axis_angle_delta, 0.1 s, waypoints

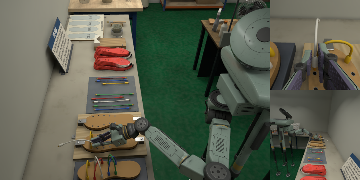R 824 54 81, 91 -2 -42, -1 -100 2, 10. Base. Camera 736 752 1027, -9 -74 -66, -99 10 3

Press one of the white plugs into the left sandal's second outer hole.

position: 0.0 0.0 0.1; rotation: -0.08 0.82 0.56 0.2; gripper: 0.0
base: 0.0 0.0 0.0
